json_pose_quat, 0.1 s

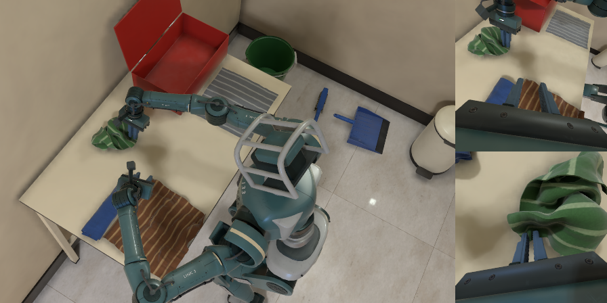R 637 -27 15, 0 22 -98, 100 2 0, 10. L 447 158 173, 19 -68 -71, -97 -26 -1, 33. Base. Camera -72 705 1758, 18 -44 -88, -86 -50 7
{"right": {"position": [0.637, -0.027, 0.015], "rotation": [0.079, -0.696, -0.710, -0.078], "gripper": 0.010}, "left": {"position": [0.447, 0.158, 0.173], "rotation": [0.227, 0.732, -0.564, 0.308], "gripper": 0.033}, "base": [0.000, 0.000, 0.000]}

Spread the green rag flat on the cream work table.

{"right": {"position": [0.640, -0.027, 0.011], "rotation": [0.079, -0.693, -0.713, -0.078], "gripper": 0.005}, "left": {"position": [0.447, 0.158, 0.172]}}
